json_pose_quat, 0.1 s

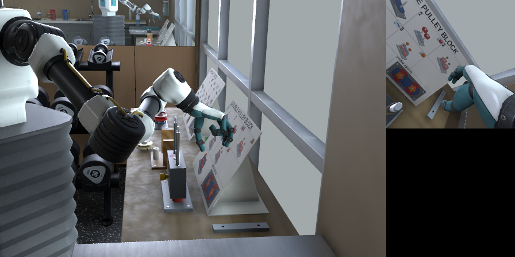R 383 -456 224, 1 -22 -98, 84 -53 12, 56, tips 15 12 125, 23 82 126, 6 82 125, -10 40 67, -21 39 60. Base. Camera -640 -1180 661, 75 59 -30, 62 -78 2
{"arm": {"position": [0.383, -0.456, 0.224], "rotation": [0.098, 0.872, 0.477, -0.050], "gripper": 0.056, "thumb": [0.015, 0.012, 0.125], "index": [0.023, 0.082, 0.126], "middle": [0.006, 0.082, 0.125], "ring": [-0.010, 0.040, 0.067], "little": [-0.021, 0.039, 0.060]}, "base": [0.000, 0.000, 0.000]}

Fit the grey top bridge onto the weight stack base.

{"arm": {"position": [0.365, -0.451, 0.207], "rotation": [0.060, 0.837, 0.532, -0.109], "thumb": [0.015, 0.011, 0.125], "middle": [0.007, 0.082, 0.125]}}
